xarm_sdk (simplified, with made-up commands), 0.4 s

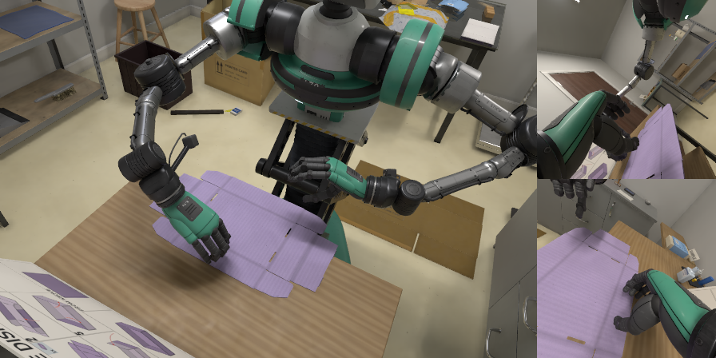R 547 -29 38, -14 1 -99, 9 100 0, 50, tips 15 14 124, 21 79 125, 4 79 125, -12 80 122, -28 82 109. L 361 93 101, 34 -72 -60, 9 66 -75, 49, tips 15 -15 125, 21 -79 125, 4 -79 125, -12 -80 122, -27 -82 109. Base. Camera 922 256 688, -65 -28 -71, -47 88 8
right.set_servo_cartesian([547.4, -28.9, 37.6, -180.0, -8.0, 175.0])
right.set_gripper_position(441)
right.move_thumb(15.1, 14.4, 124.3)
right.move_index(21.1, 79.0, 125.5)
right.move_middle(4.0, 79.4, 125.4)
right.move_ring(-12.4, 79.8, 121.7)
right.move_little(-27.5, 81.9, 109.2)
left.set_servo_cartesian([361.4, 92.7, 100.8, -128.8, 16.7, -167.8])
left.set_gripper_position(437)
left.move_thumb(14.8, -14.7, 124.6)
left.move_index(21.2, -78.8, 125.5)
left.move_middle(4.0, -79.3, 125.4)
left.move_ring(-12.4, -80.1, 121.6)
left.move_little(-27.3, -82.1, 109.5)
base.move(0.0, 0.0, 0.0)

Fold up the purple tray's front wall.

right.set_servo_cartesian([547.6, -25.8, 37.2, -180.0, -8.0, 175.5])
right.set_gripper_position(442)
right.move_thumb(15.2, 14.3, 124.3)
right.move_index(21.1, 78.8, 125.5)
right.move_middle(4.2, 79.8, 125.4)
right.move_ring(-12.5, 79.7, 121.7)
right.move_little(-27.5, 81.7, 109.3)
left.set_servo_cartesian([308.7, 81.2, 59.1, -115.6, 26.4, -161.7])
left.set_gripper_position(438)
left.move_thumb(14.9, -14.8, 124.6)
left.move_index(21.2, -78.6, 125.5)
left.move_middle(4.1, -79.8, 125.8)
left.move_ring(-12.4, -79.7, 121.6)
left.move_little(-27.3, -82.0, 109.5)
base.move(-0.1, 0.0, 0.0)
